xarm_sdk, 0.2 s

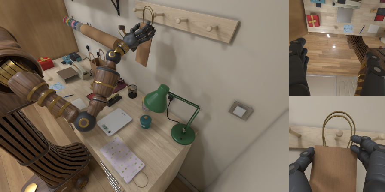R 661 -444 650, 88 -9 47, -17 -98 12, 79, tips 0 -59 144, 23 39 146, 0 38 146, -23 53 146. L 342 515 764, 0 0 -100, 0 -100 0, 126, tips 0 76 145, 23 -74 147, 0 -74 147, -23 -74 147. Camera 87 -991 879, 54 51 -67, 70 -72 2
right.set_servo_cartesian([661.0, -444.0, 650.3, 14.8, -60.8, 157.3])
right.set_gripper_position(536)
right.move_thumb(0.0, -58.7, 144.5)
right.move_index(23.0, 38.7, 145.9)
right.move_middle(0.0, 38.4, 145.9)
right.move_ring(-23.0, 52.9, 146.2)
left.set_servo_cartesian([342.3, 514.7, 764.0, -179.9, -0.1, 0.1])
left.set_gripper_position(850)
left.move_thumb(0.0, 75.8, 144.9)
left.move_index(23.0, -74.1, 146.5)
left.move_middle(0.0, -74.1, 146.5)
left.move_ring(-23.0, -74.1, 146.5)

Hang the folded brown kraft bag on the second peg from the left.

right.set_servo_cartesian([687.2, -449.4, 651.0, 14.3, -60.7, 157.6])
right.set_gripper_position(436)
right.move_thumb(0.0, -50.2, 145.4)
right.move_index(23.0, 38.4, 145.9)
right.move_middle(0.0, 38.1, 145.9)
right.move_ring(-23.0, 40.0, 146.5)
left.set_servo_cartesian([342.9, 514.4, 763.9, -179.9, -0.2, -0.1])
